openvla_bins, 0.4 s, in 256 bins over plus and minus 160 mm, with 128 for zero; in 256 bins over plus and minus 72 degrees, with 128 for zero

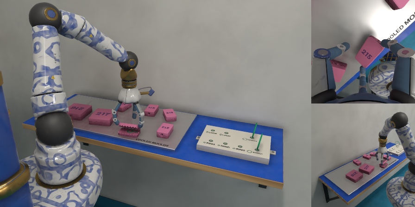R -103 70 1177, 0 92 38, -26 37 -89, 87, tips 0 -45 146, 49 27 147, -48 26 147. Base. Camera 584, 0 -92 -40

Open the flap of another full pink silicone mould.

133 111 138 145 130 123 150 128 128 128 128 128 128 128 128 128 128 128 128
